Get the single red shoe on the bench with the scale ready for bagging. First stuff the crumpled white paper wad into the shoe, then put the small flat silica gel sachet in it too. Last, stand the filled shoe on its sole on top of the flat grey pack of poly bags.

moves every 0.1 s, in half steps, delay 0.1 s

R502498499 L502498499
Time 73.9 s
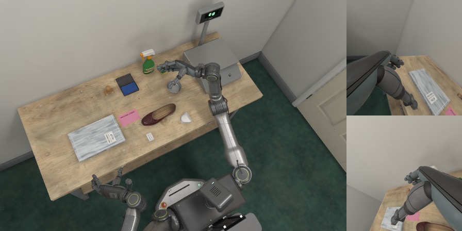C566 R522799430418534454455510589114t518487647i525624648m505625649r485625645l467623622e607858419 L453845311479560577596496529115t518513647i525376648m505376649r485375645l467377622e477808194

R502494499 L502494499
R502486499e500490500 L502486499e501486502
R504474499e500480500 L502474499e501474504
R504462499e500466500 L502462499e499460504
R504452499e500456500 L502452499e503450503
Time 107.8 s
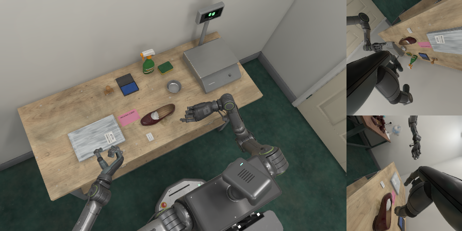C566 R557849397437574522433462436049t517509648i518601649m508552588r488548578l475547571e652876369 L453815338458504590420453464029t520476628i519413630m507448589r488452579l475454571e434793201

L525556507492486464500
L529556515489488466500
L536556521489492466500
L540556526487494467500
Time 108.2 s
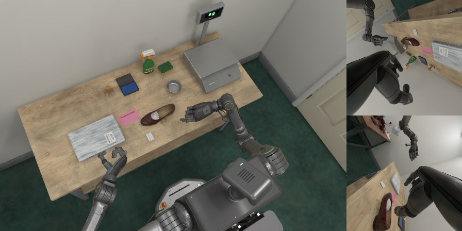C566 R558849397437574522433462436049t517509648i518601649m508552588r488548578l475547571e652876369 L456825339452516586415467459029t520476628i519413630m507448589r488452579l475454571e438816204

L542558535484496468500
L542560541482496470500
L544560548480498469500
L548560551478498469500
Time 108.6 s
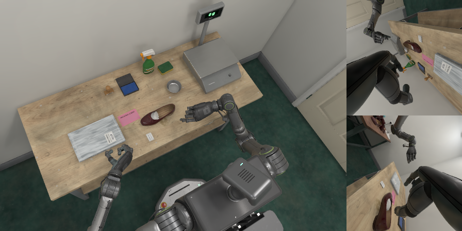C566 R558849397437574522433463436049t517509648i518601649m508552588r488548578l475547571e652876369 L464839346454535582411482458029t520476628i519413630m507448589r488452579l475454571e451851222

L550562556475500470500
L553564561469500470500
L556568564465500469500
L562570568461498468500
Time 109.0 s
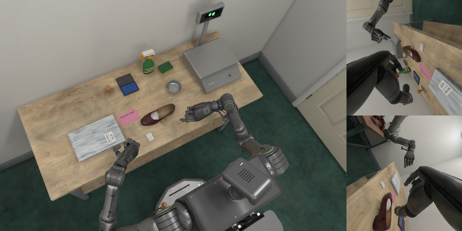C566 R558849397437574522433463436049t517509648i518601649m508552588r488548578l475547571e652876369 L472850355461552576409491459029t520476628i519413630m507448589r488452579l475454571e462867240

L568574567457496469500
L572576567453496470500
L582578563448494470500
L589580561444494471500
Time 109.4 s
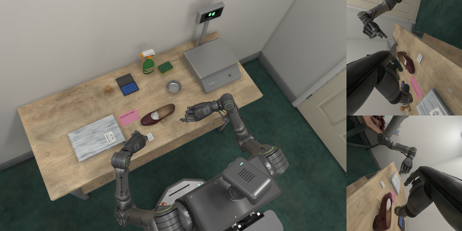C566 R558849397437574522433462436049t517509648i518601649m508552588r488548578l475547571e652876369 L484865367472576559409499459029t520476628i519413630m507448589r488452579l475454571e481878268

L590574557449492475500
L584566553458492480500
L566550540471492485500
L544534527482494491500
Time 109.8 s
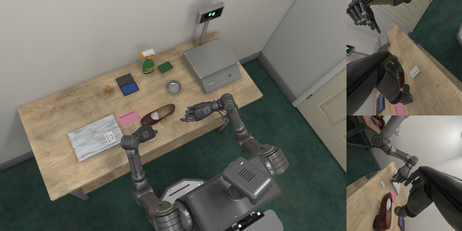C566 R558850397437574522433462436049t517509648i518601649m508552588r488548578l475547571e652876369 L500880377484594531411500455029t520476628i519413630m507448589r488452579l475454571e503880291

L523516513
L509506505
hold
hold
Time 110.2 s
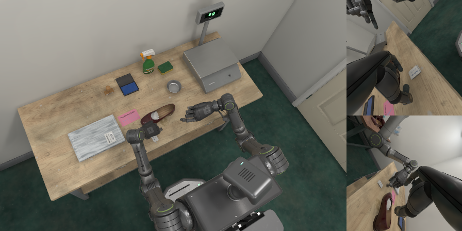C566 R558849397437574522433462436049t517509648i518601649m508552588r488548578l475547571e652876369 L506885380487597522412500452029t520476628i519413630m507448589r488452579l475454571e511879296

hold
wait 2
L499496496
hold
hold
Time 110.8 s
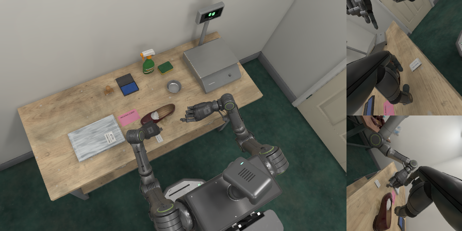C566 R558849397437574522433462436049t517509648i518601649m508552588r488548578l475547571e652876369 L506885380487597523412500452029t520476628i519413630m507448589r488452579l475454571e510879296

hold
R501494498 L499496498
R501484498e498486501 L501486498e496486501
R501468498e498470501 L501468498e498468501
R499450498e497454503 L501450498e497452503
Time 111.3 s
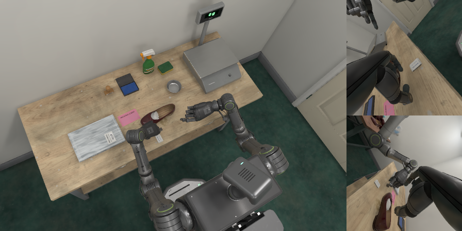C566 R558849397437574522433462436049t517509648i518601649m508552588r488548578l475547571e652875369 L506884380488597523412500452029t520476628i519413630m507448589r488452579l475454571e510879296

R499438496e498446508 L501438498e492446506
R501440496e498446508 L499440498e492446506
R501446498e499448504 L499446498e494448505
R501448498e498450501 L501450498e495450503
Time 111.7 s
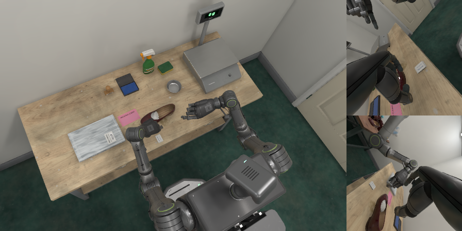C566 R558838397437574522433462436049t517509648i518601649m508552588r488548578l475547571e652864370 L506873380488597523412500452029t520476628i519413630m507448589r488452579l475454571e510868297

R499450498e496452501 L501450498e498450501
R499458498e496456493 L501460498e501452498
Re497470489 L501476498e501466496
hold
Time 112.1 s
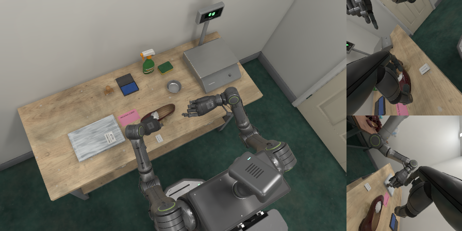C566 R558830397437574522433462436049t517509648i518601649m508552588r488548578l475547571e652856369 L506865380487597523412500452029t520476628i519413630m507448589r488452579l475454571e510860296

hold
hold
R501496498
hold
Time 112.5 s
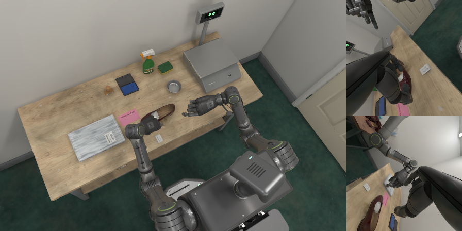C566 R558830397437574522433462436049t517509648i518601649m508552588r488548578l475547571e652856369 L506865380488597523412500452029t520476628i519413630m507448589r488452579l475454571e510860296

L501498496
L510510495493500496500
L518526495486500490500
L533546495476502483500
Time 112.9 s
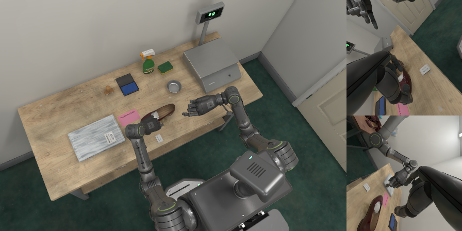C566 R558829397437574522433462436049t517509648i518601649m508552588r488548578l475547571e652856369 L506866380488597522412500452029t520476628i519413630m507448589r488452579l475454571e511860296

L541562493471502479500
L548570493467502478500
L548570491467500478500
L540558493472500482500
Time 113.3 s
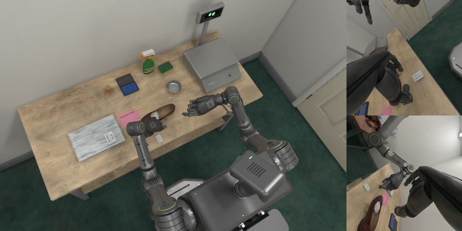C566 R558829397437574522433462436049t517509648i518601649m508552588r488548578l475547571e652856369 L515878378502600502412502453029t520476628i519413630m507448589r488452579l475454571e515859298

L529542494479500486500
L516522494488500492500
L507508496
hold
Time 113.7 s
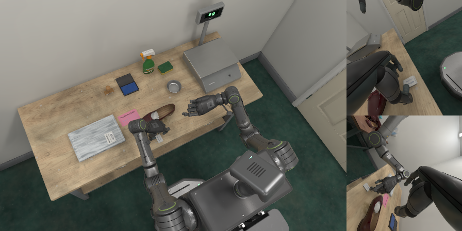C566 R558829397437574522433462436049t517509648i518601649m508552588r488548578l475547571e652856369 L520886377510599489412503453029t520476628i519413630m507448589r488452579l475454571e516859300

hold
L501516498
L501536498
L501548498
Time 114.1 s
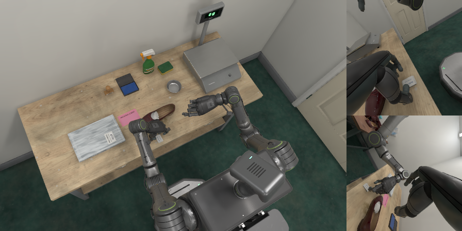C566 R558829397437574522433462436049t517509648i518601649m508552588r488548578l475547571e652856369 L520887377509599489412503453029t520476628i519413630m507448589r488452579l475454571e517859300

L501546498
L501538498
L501528498
L501516498
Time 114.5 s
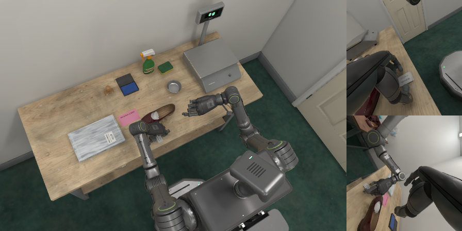C566 R558829397437574522433462436049t517509648i518601649m508552588r488548578l475547571e652856369 L520895377510599489412503453029t520476628i519413630m507448589r488452579l475454571e517859298

hold
hold
hold
Lt500497500i500504500
Lt501493500i501505500
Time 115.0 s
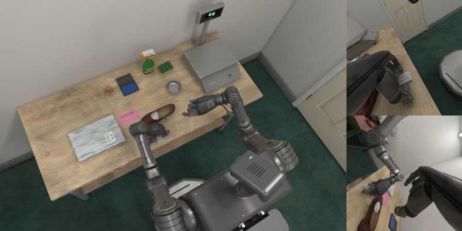C566 R558829397437574522433462436049t517509648i518601649m508552588r488548578l475547571e652856369 L520897377509599489412503453028t520476628i519413630m507448589r488452579l475454571e518860298

Li501505500
Lt500497500i501505500
Lt500499500i501505500
Lt500499500i500503500
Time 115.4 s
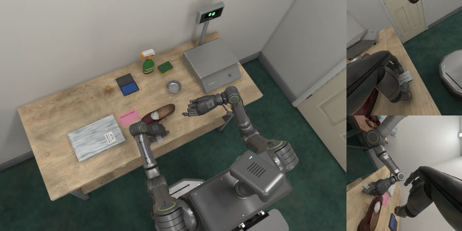C566 R558829397437574522433462436049t517509648i518601649m508552588r488548578l475547571e652856369 L520897377509599489412503453018t520470628i521421630m507448589r488452579l475454571e518860297

Lt500497500
Lt500499501
Lt500499500i500503499m500500498r500500498l500500498
Lt500498499i501504499m500500496r500500496l501500497
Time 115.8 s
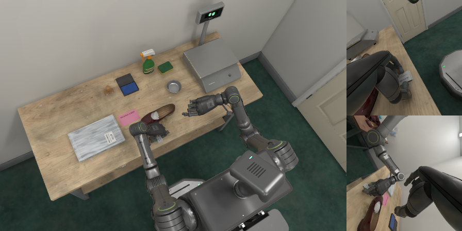C566 R558829397437574522433462436049t517509648i518601649m508552588r488548578l475547571e652856369 L520897377509599489412503453016t520468628i521422629m507448588r488452578l475454571e518860298

L499494498t500499499l501500497
L499488498t500499500m500500496r500500497l501500497
L501478498t500499500i500502500m500500497r500499497l500499498
L501472498l500499498
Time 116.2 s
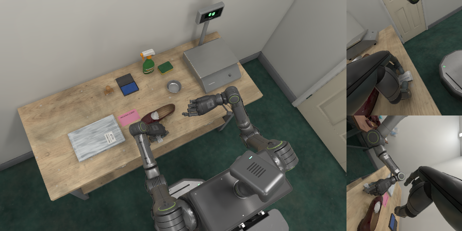C566 R558829397437574522433462436049t517509648i518601649m508552588r488548578l475547571e652856369 L520896377509599489412503453013t520467627i521425629m507448583r488452574l475453567e518860298

L500458500
L499440502m500500501r500500501l500500501
L503428518504500499500m500500502
L508430544509502498500r500500502
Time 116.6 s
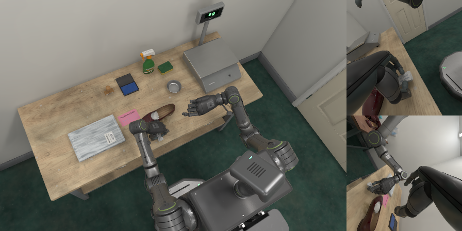C566 R558829397437574522433462436049t517509648i518601649m508552588r488548578l475547571e652856369 L520888378509599490412503453012t520466627i521426629m507448583r489452573l475453567e517859299

L512440572515504498500m500500502l500501501
L513454593519506499500m500500502r500500502l500501502
L514468604521506498500
L515482608523506498500
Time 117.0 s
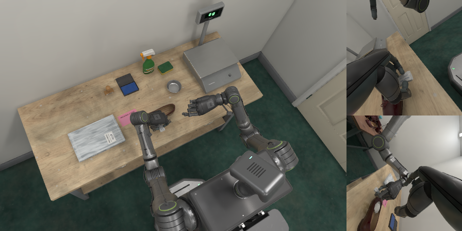C566 R558829397437574522433462436049t517509648i518601649m508552588r488548578l475547571e652856369 L522878392510599498411508456011t520466627i521426629m507448585r489452576l474453569e515854308

L515496606525504499500m500500501r500500501
L514508602525504499500
L512512587521504500500m500500501
L510512567517502499500
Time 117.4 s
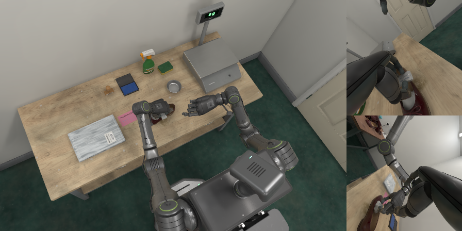C566 R558829397437574522433462436049t517509648i518601649m508552588r488548578l475547571e652856369 L525878414511599512409515461011t520466627i521426629m507449586r489452577l474454569e513844321

L507508541513500499500
L503504520t500500501l501500501
hold
hold
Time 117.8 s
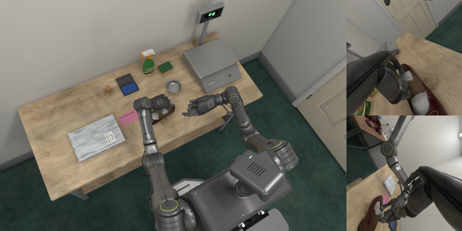C566 R558829397437574522433462436049t517509648i518601649m508552588r488548578l475547571e652856369 L526879420511598517409517462011t520466628i521426629m507449586r489452577l475454570e512842324

hold
L497514497
L497532497
L495540496
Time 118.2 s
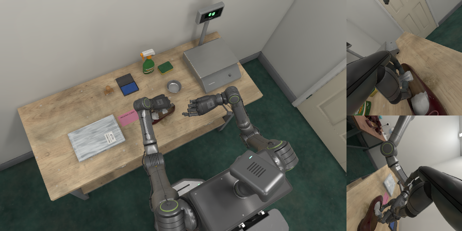C566 R558829397437574522433462436049t517509648i518601649m508552588r488548578l475547571e652856369 L526882420511598518409517462012t520466628i521426629m507449586r489452577l475454570e512843324

L497538497
L499534498
L499530496
L499518496
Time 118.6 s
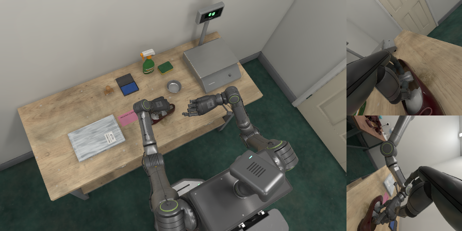C566 R558829397437574522433462436049t517509648i518601649m508552588r488548578l475547571e652856369 L526888420511598518409518462011t520466628i521426629m507449586r489452577l475454570e512843323

hold
hold
hold
Lt500501500i500499501m500500501r500500501
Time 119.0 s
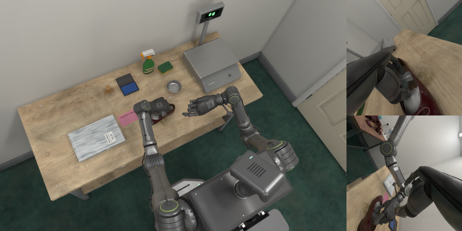C566 R558829397437574522433462436049t517509648i518601649m508552588r488548578l475547571e652856369 L526889420511598518409517462011t520466628i521426629m507449586r489452577l475454570e512843323

L499502498t500503500i499495501
Lt499506500i498491500m500500502l500500501
Lt499507501i498491500r499501501
Lt499506500
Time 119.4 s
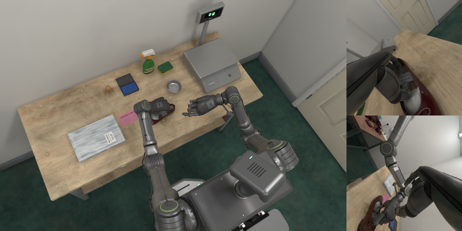C566 R558829397437574522433462436049t517509648i518601649m508552588r488548578l475547571e652856369 L526889420511598518409517461019t520469628i520417630m507449588r488452578l475454571e513843323

Lt499506501i500498500r500500501
Lt499506500
Lt499506501
L495490496
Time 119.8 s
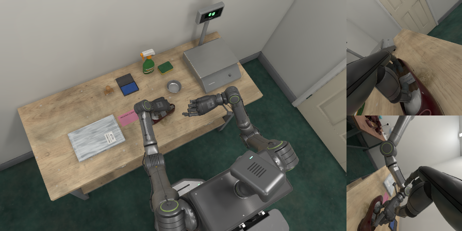C566 R558829397437574522433462436049t517509648i518601649m508552588r488548578l475547571e652856369 L526889420510598518409517461023t520473627i520415630m507449588r488452579l475454571e513843323

L493468494
L493440494
L495416494499498496500
L495412494495490488500t501498500
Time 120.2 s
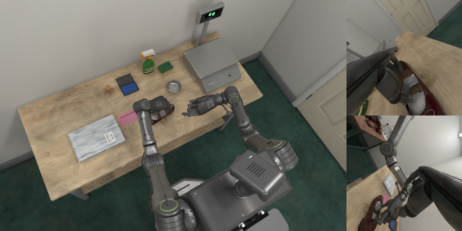C566 R558829397437574522433462436049t517509648i518601649m508552588r488548578l475547571e652856369 L525882420511598518409517461027t519476628i520415630m507449588r488452579l475454571e512843323

L491430495488478478500t501497500
L487452496482466468500
L483466495480458461500
L485472494481456459500
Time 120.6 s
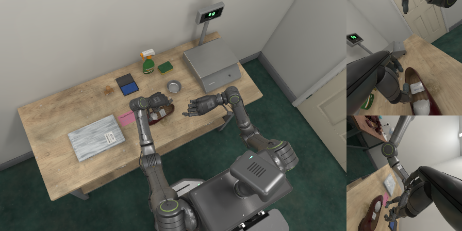C566 R558829397437574522433462436049t517509648i518601649m508552588r488548578l475547571e653856369 L524870419525596512422528444024t520474628i520415630m507449588r488452579l475454571e507843322

L486476492481456459500
L488480492481456459500
L485484494479456458500
L486492492479458458500
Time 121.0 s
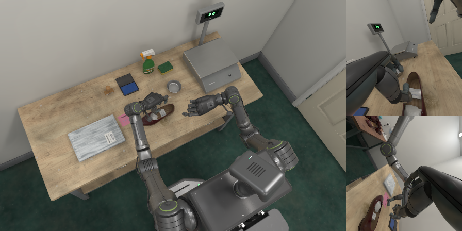C566 R558829397437574522433462436049t517509648i518601649m508552588r488548578l475547571e652856369 L523866418544589510446535424024t520474628i520415630m507449588r488452579l475454571e505846318

L486500492481458459500
L488508490481456459500
L488512490480456461500
L488512490480456461500
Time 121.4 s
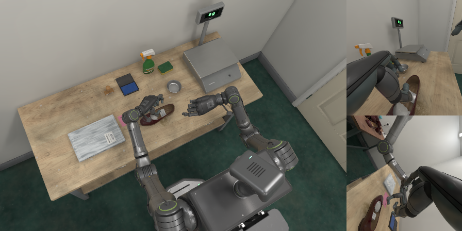C566 R558829397437574522433462436049t517509648i518601649m508552588r488548578l475547571e652856369 L521866417564575514482533407024t520474628i520415630m507449588r488452579l475454571e505852308

L488512490480458461500
L490510491483464466500
L494508492487472473500
L497504495492482483500
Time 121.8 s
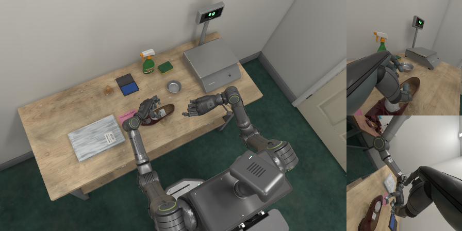C566 R558829397437574522433462436049t517509648i518601649m508552588r488548578l475547571e652856369 L520868416574563522508524403024t520474628i520415630m507449588r488452579l475454571e507856302

L499502496
hold
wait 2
Lt500502504i499496506m500500505r500500501
Lt500512514i500484516m499497523r500503513l501501504
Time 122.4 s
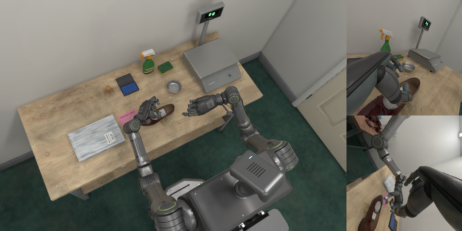C566 R558829397437574522433462436049t517509648i518601649m508552588r488548578l475547571e652856369 L519868416576560525515521403024t520474628i520415630m507449589r488452579l475454571e509858299

Lt502527519i501470518m498472549r498491543l501500530
Lt499533513i504469509m497436551r496448562l496473554
Lt499525503i506482501m499441531r496429547l490432546
Lt497511499m500461509r499444517l491429517
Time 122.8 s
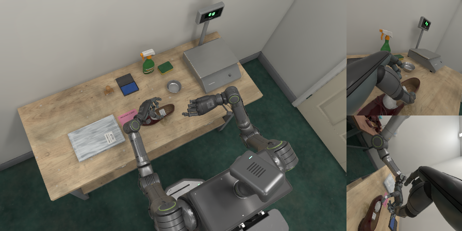C566 R558829397437574522433462436049t517509648i518601649m508552588r488548578l475547571e652856369 L519868416576560524515521403097t520506648i522380649m505403647r485421640l473439620e509858300

Lt498504499i502497500m500483500r501476500l496460496
Lr501487498l500486494
Lm500496499l500493496
L501506498500498500500t500494501i500507501m500503500r500503499l501501500
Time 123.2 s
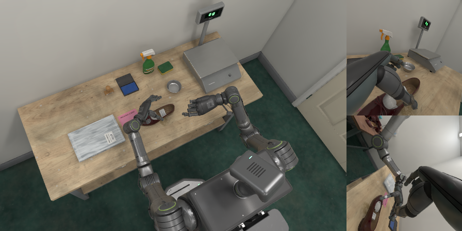C566 R558829397437574522433462436049t517509648i518601649m508552588r488548578l475547571e652856369 L519868416576560525515521403115t518513647i525375648m505377649r485380645l466382625e509858300

L504526499t500491501i500508501m500507500r500505500
L509546498i500506501m500505500r500504500l500506503
L509558498t500496500i500504500m500505500r500504500
L505560497t500499500i500501500m500501500
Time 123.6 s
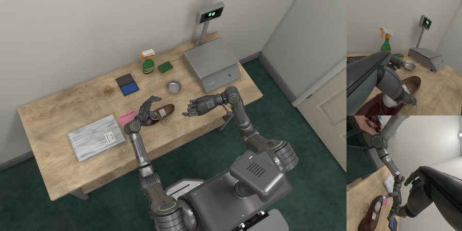C566 R558829397437574522433462436049t517509648i518601649m508552588r488548578l475547571e652856369 L520872417576560525515521403104t518504648i525383649m505382649r485382645l467383625e510858299

L501556498t500495501i500502500m500502500
L499548498t500499500m500502500
L499540498t500498500i500501500m500501500
L501530498t500502500m500501500
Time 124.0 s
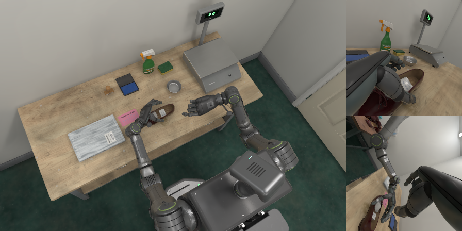C566 R558829397437574522433462436049t517509648i518601649m508552588r488548578l475547571e652856369 L521883417576560525515521403098t518501649i525386649m505384649r485385645l467385626e511858299

L501516498t500501500m500501500l501502501
hold
Lm500501500l501501501
Ll500499500
